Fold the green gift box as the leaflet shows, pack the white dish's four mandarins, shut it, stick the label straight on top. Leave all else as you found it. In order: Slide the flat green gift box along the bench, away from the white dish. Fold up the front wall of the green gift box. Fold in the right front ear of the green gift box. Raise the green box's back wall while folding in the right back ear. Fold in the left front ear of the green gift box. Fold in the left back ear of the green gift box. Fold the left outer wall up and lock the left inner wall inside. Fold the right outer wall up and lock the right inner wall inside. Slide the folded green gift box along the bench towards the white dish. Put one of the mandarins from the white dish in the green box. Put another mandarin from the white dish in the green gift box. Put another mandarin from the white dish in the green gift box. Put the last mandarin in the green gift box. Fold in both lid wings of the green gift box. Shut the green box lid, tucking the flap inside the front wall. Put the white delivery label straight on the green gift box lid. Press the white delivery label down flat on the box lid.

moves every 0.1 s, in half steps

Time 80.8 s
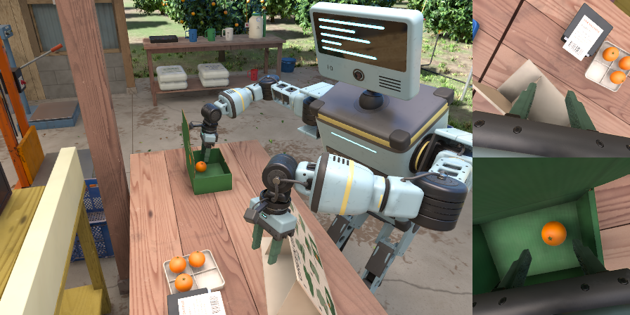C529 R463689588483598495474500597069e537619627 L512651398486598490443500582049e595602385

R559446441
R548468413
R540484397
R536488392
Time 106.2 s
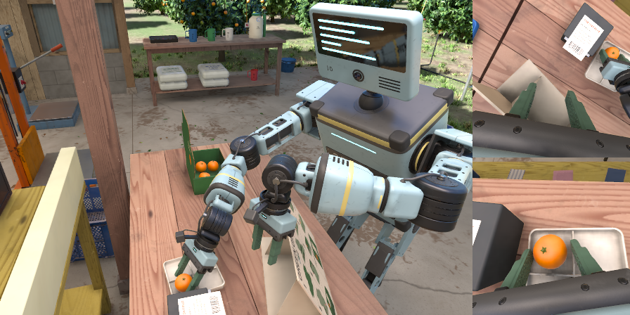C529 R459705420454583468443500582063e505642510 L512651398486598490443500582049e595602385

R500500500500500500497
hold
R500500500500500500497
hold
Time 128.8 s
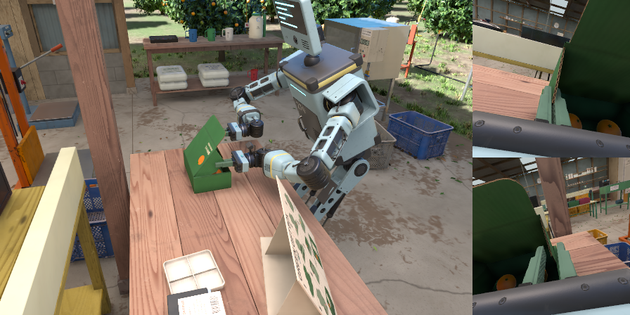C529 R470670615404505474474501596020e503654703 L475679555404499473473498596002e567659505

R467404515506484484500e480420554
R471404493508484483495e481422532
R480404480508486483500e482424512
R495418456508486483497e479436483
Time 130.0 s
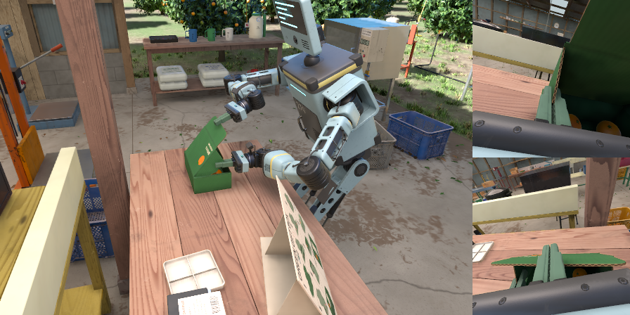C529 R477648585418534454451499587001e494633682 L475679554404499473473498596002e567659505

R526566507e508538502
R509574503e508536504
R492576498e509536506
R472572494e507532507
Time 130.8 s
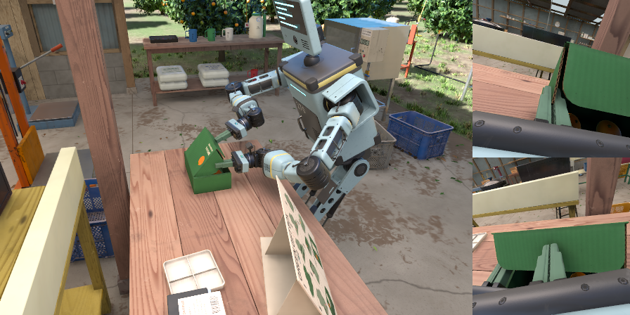C529 R477667584418534454451500587001e497643683 L475679554404500472472498596009e567659505

R525456509e494478499
R513466506
hold
hold
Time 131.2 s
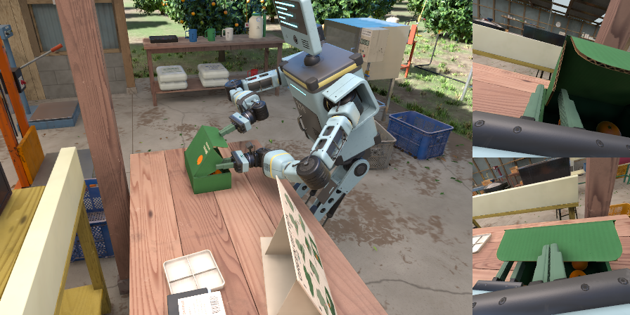C529 R481660586418534454451500587001e496640682 L475679554404500472472498596025e566659505

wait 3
R500500500 L501500502
hold
L501500502
hold
hold
L538488506501502497496
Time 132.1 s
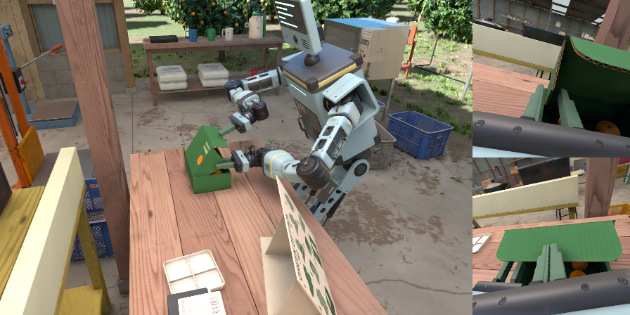C529 R481660586418534454451500587001e496640682 L475679554404500472472498596025e566659506

L569478507502502496494
L559478477507506486494
L529484450514510474494e551440440
L502480453516510470494e534430446
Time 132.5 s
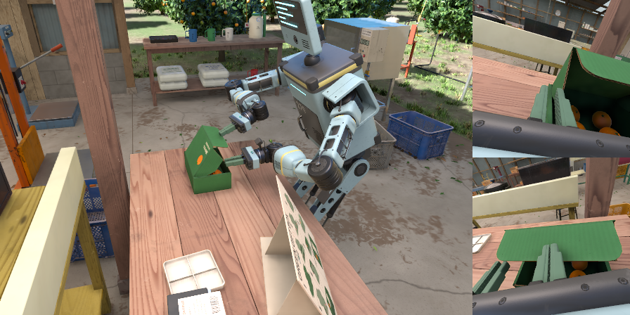C529 R481660586418534454451500587001e496640682 L486675550403512477476496597013e576653496

L482474473516510470500
L456466484515512468500
L438460483517512467497
L433468482517512467500
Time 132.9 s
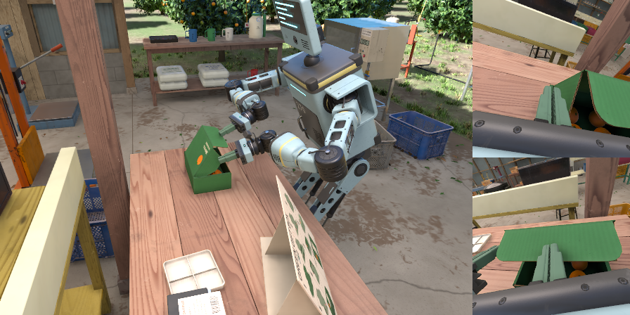C529 R481660586418534454451500587001e496640682 L477668545407536488483489598002e576640491

L435480485517512467497e468446502
L436492502518512469500e456450510
L437500520518512469500
L442506539517512467500
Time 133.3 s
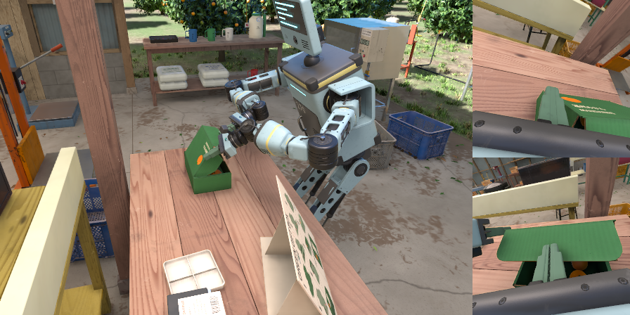C529 R481660586418534454451500587001e496640682 L463665546418557501488480597000e567630493

L449504550517512467500
L463510556517512467500
L474512558515510468500
L479514559516510470500
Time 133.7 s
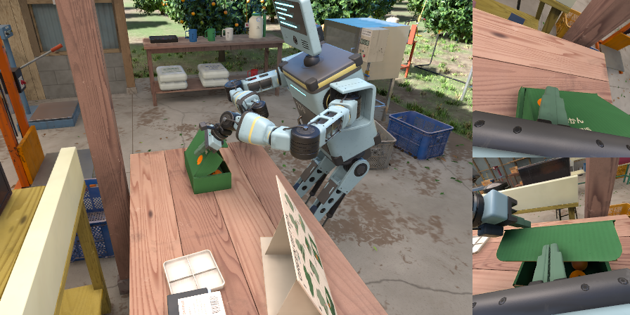C529 R481660586418534454451500587001e496640682 L455667557434573515491472595000e553626502

L480518561518512469500
L482524563517512467500
L483528562514512471500e451500556
L498530547511508481500e471508539
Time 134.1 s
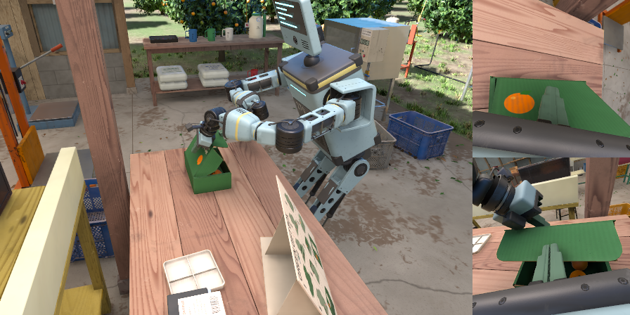C529 R481660586418534454451500587001e496640682 L451671571454584530492462592000e542627514

R500504500 L514528529507504488500e492510513
R507520500 L519522514e502512499
R514540503 L516516506e506510494
R518546505 L515514504
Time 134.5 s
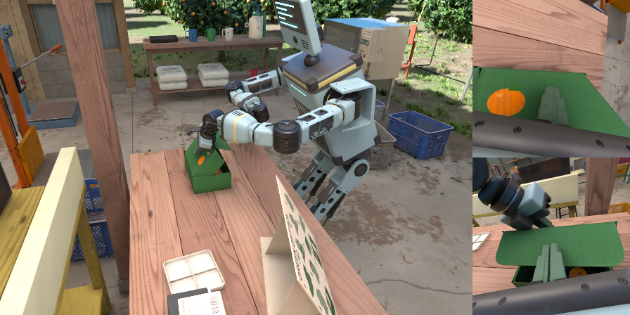C529 R482664586418534454451500587001e497643682 L453676575459585533492460591000e542629515

R518552505 L514514503
R503554501e508526502 L511514502
R488554496e507520503 L511512502
R481548496e507516503 L509514503
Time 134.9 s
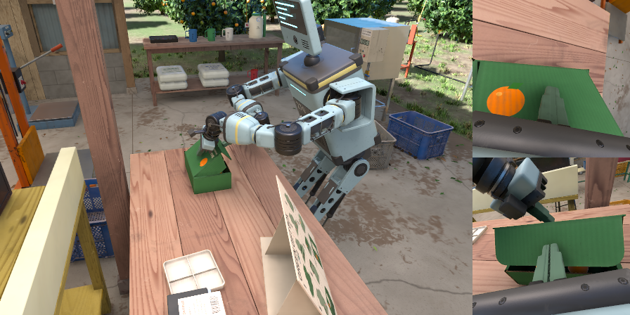C529 R483675586418534454451500587001e499648683 L456678576459585533492460591000e543630514

R481540496e505514504 L508516502
R485532496e504512502 L508514502
R492526498e504510499 L508514502
R494520499 L507516503
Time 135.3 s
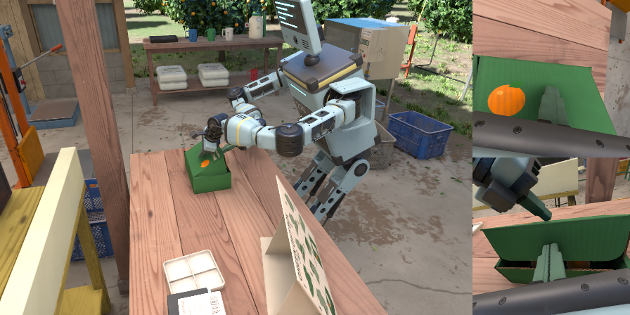C529 R482683586418534454451500587001e500651683 L457680576458585533492460591000e544631513

R497520499 L507518503
R498520501 L507520503
R498516501 L507520500
R498508501
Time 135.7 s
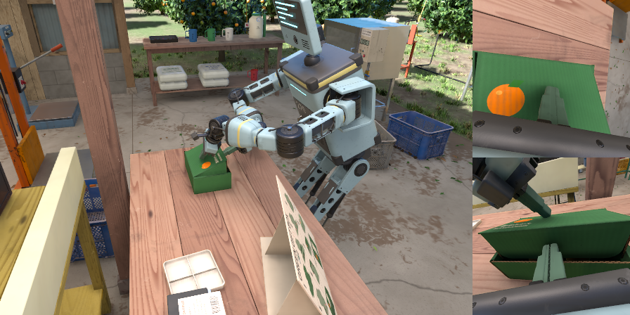C529 R482687586418535454451500587001e501654683 L458682576458585533492460591000e544632513

hold
hold
hold
R521488506
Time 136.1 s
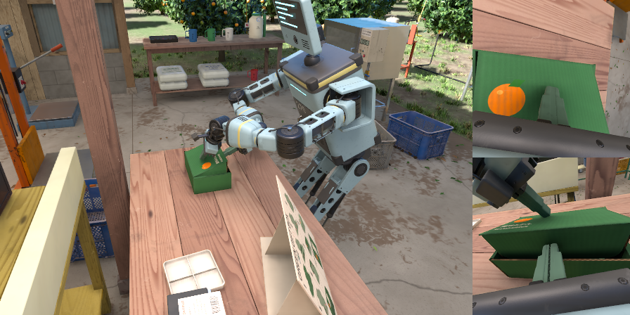C529 R483687586418535454451500587001e501654683 L459682576458585533492460591000e544632513

R542478516501498502500e498498501 L501510502
R529474529511494509500e489480517 L504516502
R502478542521488517500e483464535 L506520501
R485480546528486520500e481454544 L506524501
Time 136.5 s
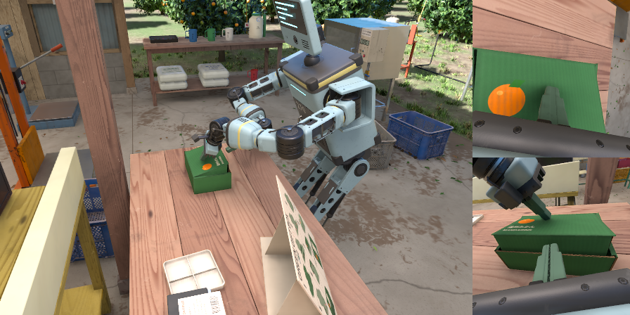C529 R488683592418533453447490584001e499651687 L459684576458585533492460591000e545633513

R482482545529486522505e484454544 L506528501
R483480540529484522500e486454540 L504526502
R481484537530484521510e488454539 L503526501
R479484533530486521500e490452533
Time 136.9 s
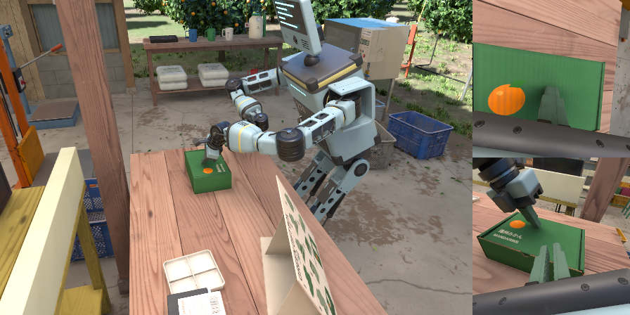C529 R484679601419531450441463572012e496641696 L460689577459585533492460591000e545635513

R476484528528486520509e493452529
R471486524528486520500e494452530 L500496500
R465486523528486520509e495452529 L503478498499500496500
R461484521529486522500 L529448490498500489500
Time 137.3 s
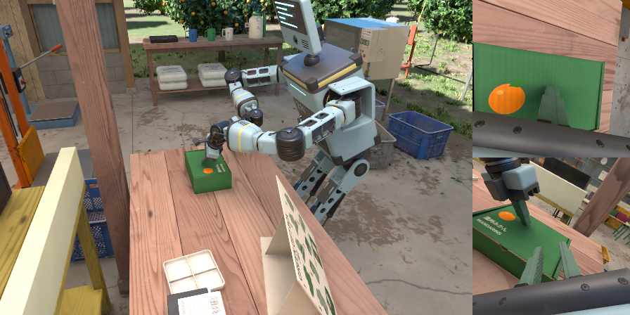C529 R478676607420529447442441556030e495630702 L460687576460585533491460591000e545634513

R459484518530484521509 L556424482496498483500
R454484514528484520500 L558406486497498481500e512440475
R448486513528486520509 L549398494497498478500e501436490
R445488510529486522500 L538394499496498476500e494436502
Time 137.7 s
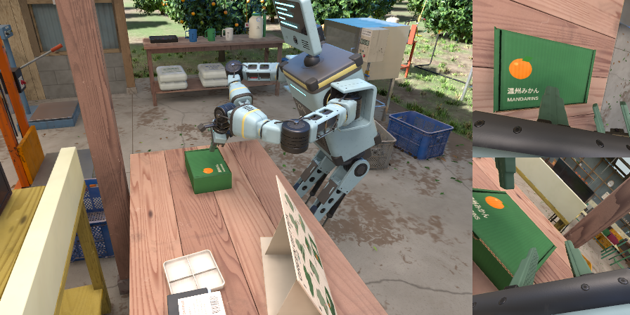C529 R468673610422528444447422534048e495620707 L471669574471591530485464592000e547623508

R442488507529484522508 L532390501495498477500
R440488504528484520500e505476511 L527388501496498479500
R438488500528486520509e503480505 L523386502497498481500
R437490496529486522500e501482497 L514388503497498481500
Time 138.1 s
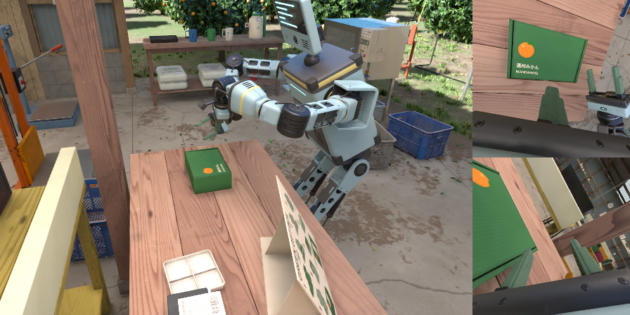C529 R455670611424528441458410511065e496614709 L477645574485595527479470593000e545609511

R441492494528486520500e500494500 L508396502497498481500
R462494494517492511500e501500504 L503434501
R487498499e500502500 L501478502
R500500500500500500500
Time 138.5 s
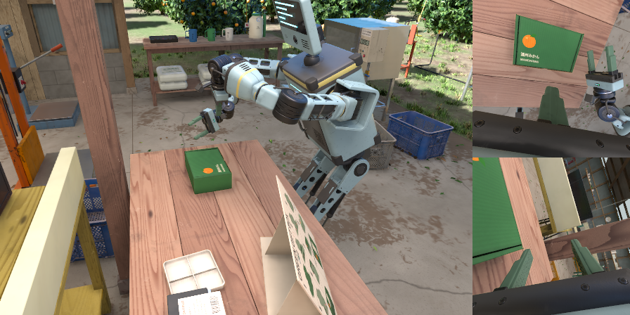C529 R447669610426529440467406496065e496613709 L479630574493596525476474593000e542601516

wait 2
R500500500500500500500
hold
L499502498
hold
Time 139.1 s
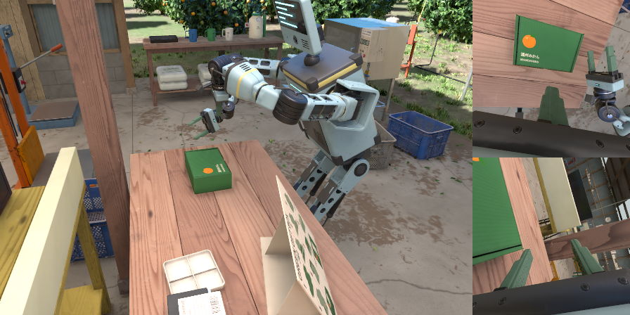C529 R447669610426529440467406496065e496613709 L479631574493596525476474593000e542601516

L497500499
hold
hold
B501501501
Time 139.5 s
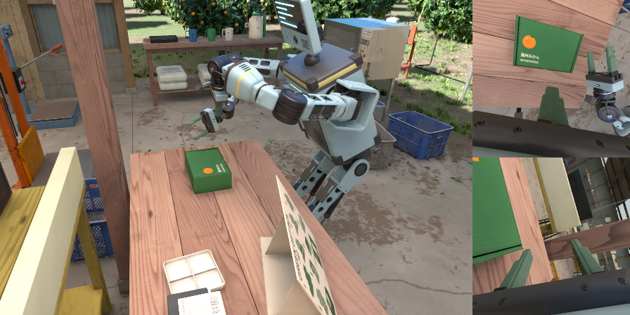C529 R447669610426529440467406496065e496613709 L478631574493596525476474593000e542601516

B502503503
B504507506
B506511510
B509515514
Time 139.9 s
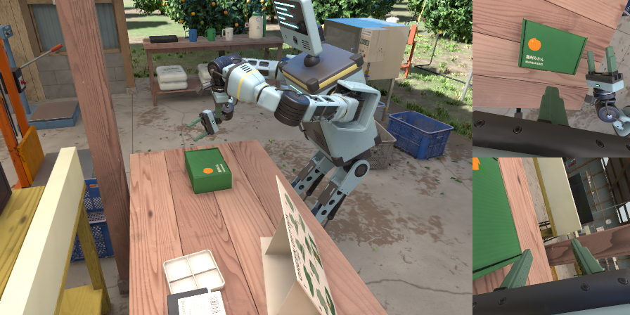C529 R446669603427528438467406496065e494613704 L479631567492596525473474593000e543601512

B511519518
B513522520
B514525523
B516528526
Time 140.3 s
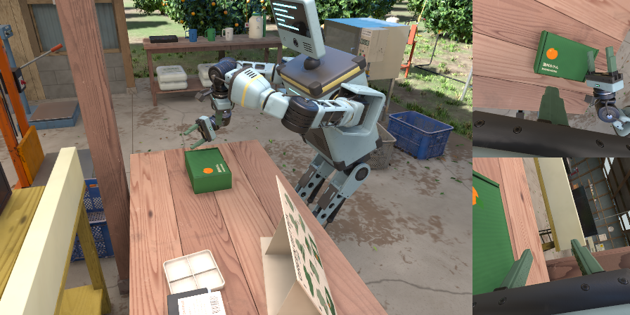C529 R445669582431529433467406494065e487613687 L480631548491596525468474591000e547601499

B517530528
B519533530
B520535532
B520537534
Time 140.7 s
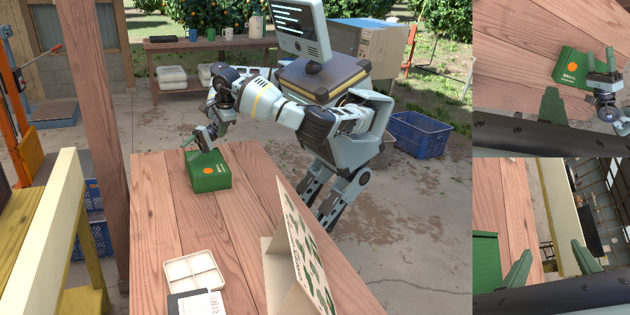C529 R446669551438529427468406491065e478613660 L484631521488596524459474587000e556601478

B521538535
B522539536
B522539536
B522540536
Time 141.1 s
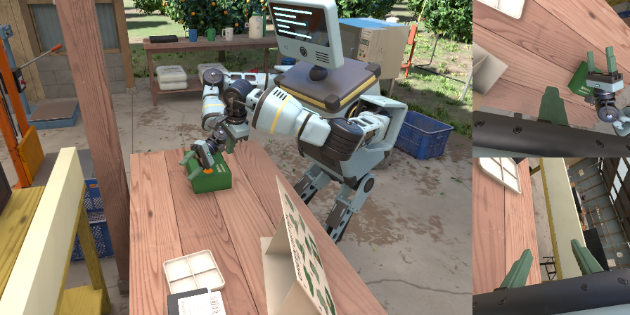C529 R451669515446529421469406487065e471613628 L492631489486596522450474582000e568601455

B522540536
B522539536
B521538535
B520536534
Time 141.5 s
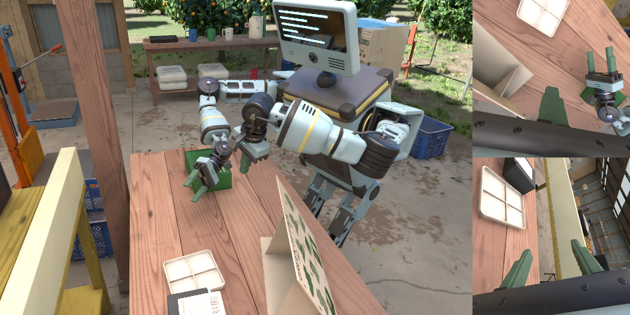C529 R460669480454529416471406484065e468613594 L503631459484596521441473577000e582601433

B520535532
R501500502 B519533531
B517530528
B516527526
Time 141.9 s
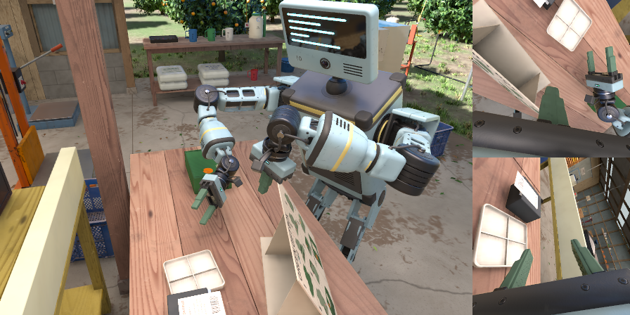C529 R470669452462529412472406481065e468613565 L515631434482596519435473571000e597601415

L501500504499500498500 B514525523
B512522520
B511518517
B509515514
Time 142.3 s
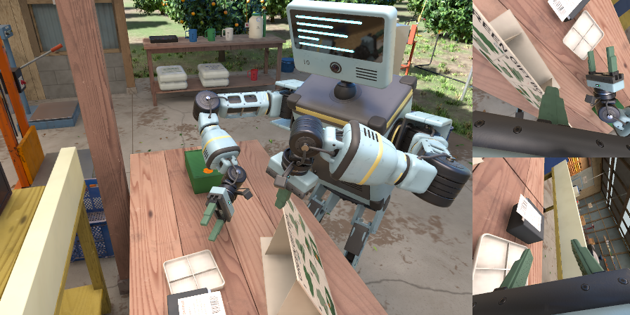C529 R478669434467529410474406480065e469613546 L524631420481597518431474567000e607601405

B507511510
B504507507
B502503503
L499498503
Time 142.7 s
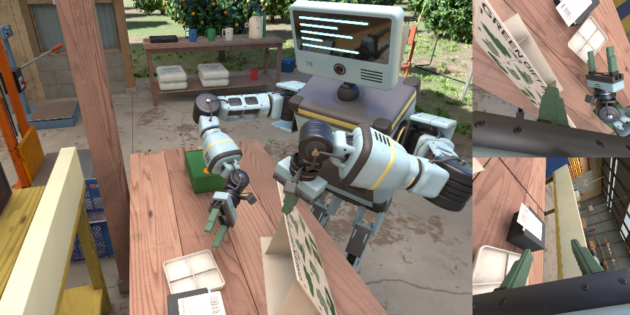C529 R481669429469529409474406479065e470613539 L527631415481597518430474566000e611601401

hold
hold
hold
R523522466497496502494
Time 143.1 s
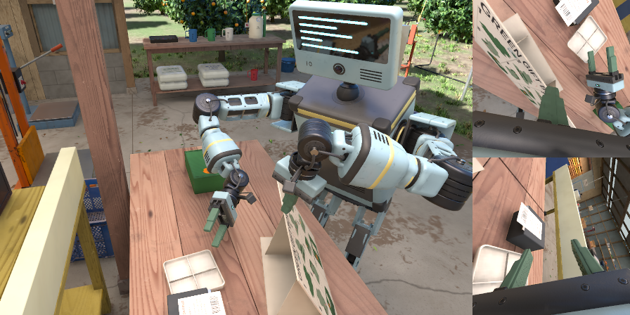C529 R481669429469528409474406480065e470613539 L527631416481597518430474566000e611601401

R545546434493492504500
R552558420492490506494e535566419
R547556419490490507500e541566425
R537552425488492508494e543568435
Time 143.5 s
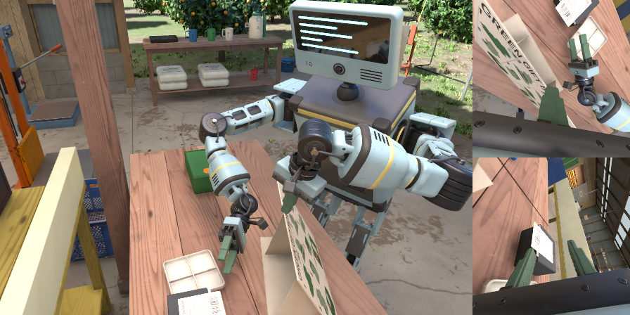C529 R491681412475521406479403484048e476626524 L527631415481597518429474566000e611601401

R525550433487492509500e546568446
R517544436485492510494
R513540443485494510500
R508526466491496508494
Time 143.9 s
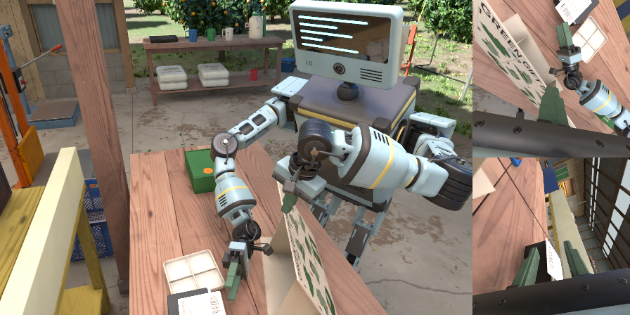C529 R495691399478510403487401493036e486640514 L527631415481597518429474566000e611601401

hold
R500498500500500500494
hold
hold
hold
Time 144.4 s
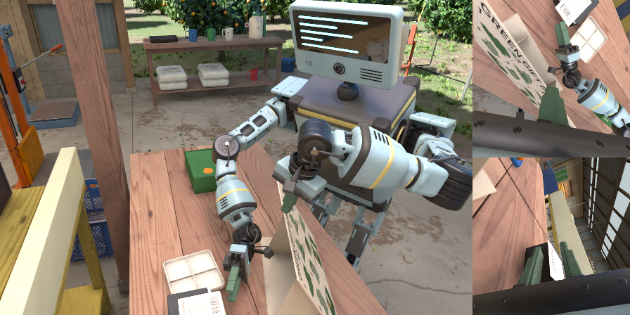C529 R495691398478509403487401494030e488642513 L527631416481597518430474566000e611601401

hold
R486504490498514501496
R473510482499528503494
R471514478501536502496
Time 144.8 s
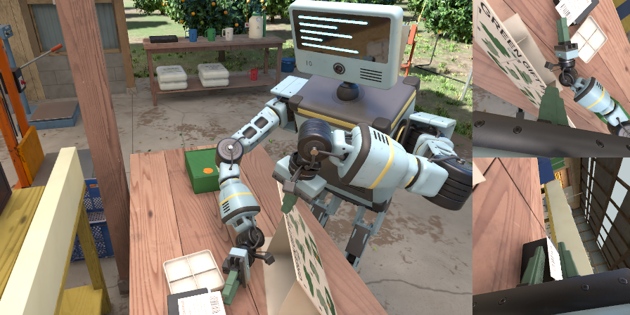C529 R491692396466508406488401496022e491644510 L527631416481597518430474566000e611601401

R471512481501534502500e545518463
R482508488499522503500e531510475
hold
hold
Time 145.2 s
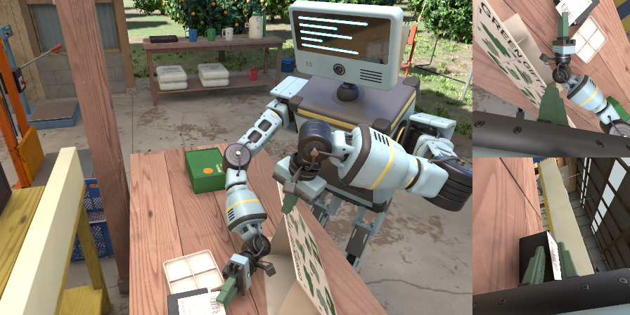C529 R488694394454508412489401497022e497647505 L527631415481597518429474566000e611601401

R500498500499500498494
hold
R500500500500500500494
hold
